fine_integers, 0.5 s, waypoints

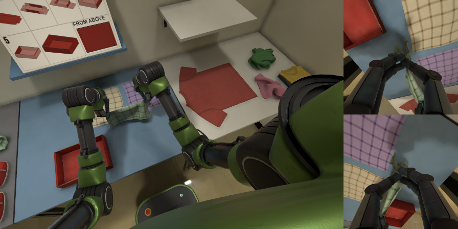R 591 -108 167, 0 0 -100, -89 -46 0, 0, tips 0 -7 145, 12 3 146, -12 3 146. L 587 93 167, 0 0 -100, 89 -46 -1, 0, tips 0 12 143, 12 1 145, -12 3 145. Base. Camera 96 -27 842, 46 -21 -86, -41 -91 0
59114,-10829,16676,26787,-16342,14,0,0,-718,14530,1152,324,14633,-1151,320,14641,58680,9299,16657,-26819,-16254,9,0,0,1165,14265,1152,105,14455,-1152,294,14450,0,0,0

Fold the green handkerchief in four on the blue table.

57284,-10832,12469,26972,-16200,-16,0,0,1931,12929,1152,-1733,13487,-1151,-1742,13513,56751,9353,12456,-27005,-16050,-20,0,0,-789,13274,1151,1682,13592,-1151,1870,13500,-1,8,0
